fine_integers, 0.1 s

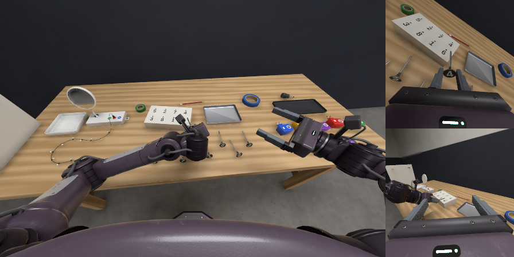R 407 -246 265, 67 74 -7, 74 -67 5, 110. L 496 3 118, 81 7 -58, 33 -88 34, 31. Camera 130 -2 570, 63 0 -78, 0 -100 0
40671,-24608,26526,-17929,-8432,-17071,11000,49632,350,11755,25732,6950,13448,3077

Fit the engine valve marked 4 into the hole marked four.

40666,-24588,26529,-17926,-8446,-17082,11000,51535,731,12973,24760,10050,12429,0
